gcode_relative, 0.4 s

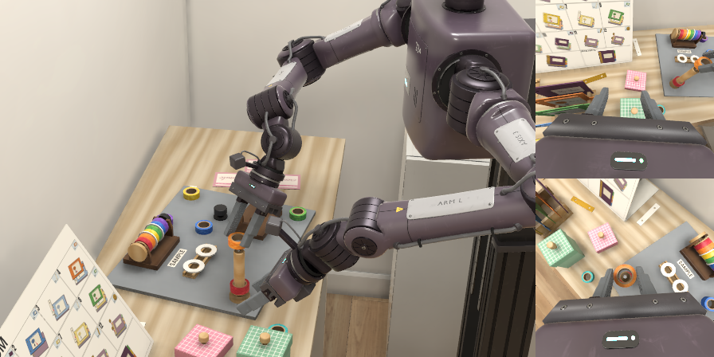R 482 86 165, 43 33 -84, 61 -79 0, 40. L 464 338 207, 64 -30 -71, -44 -90 -1, 58. Base. Camera 518 1576 1171, -5 -86 -50, -100 6 1

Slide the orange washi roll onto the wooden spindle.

T1 G91 G1 X-0.9 Y-0.2 Z-15.4 A0.0 B0.0 C0.0 S38.5
